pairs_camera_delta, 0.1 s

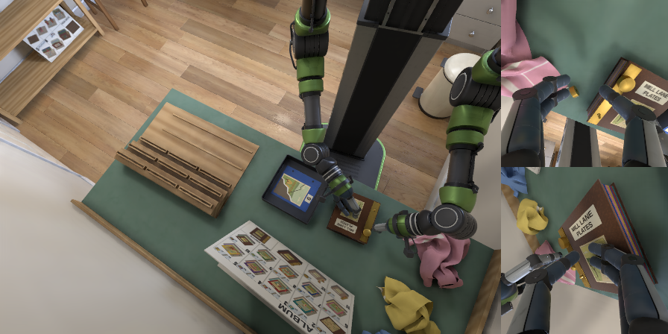R 337 151 925, 47 78 41, -31 -29 90, 13, tips 0 -16 146, 12 14 147, -12 14 147. L 446 206 886, 11 35 93, -99 -6 14, 43, tips 0 30 146, 12 -29 147, -12 -30 147. Base. Camera 1011, -12 -35 -93

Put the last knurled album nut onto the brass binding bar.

R: position x=+2 y=+2 z=+14 rotation rx=-0.3 ry=+0.6 rz=-0.3 grip=+19 thumb thumb_x=+0 thumb_y=+0 thumb_z=+0 index index_x=+0 index_y=+17 index_z=+3 middle middle_x=+0 middle_y=+20 middle_z=+3 | L: position x=+3 y=-6 z=+3 rotation rx=-1.1 ry=-3.3 rz=-8.7 grip=-7 thumb thumb_x=+0 thumb_y=-3 thumb_z=+0 index index_x=+0 index_y=+4 index_z=+0 middle middle_x=+0 middle_y=+3 middle_z=+0 | base forward=+0 left=+0 turn_left=+0.0
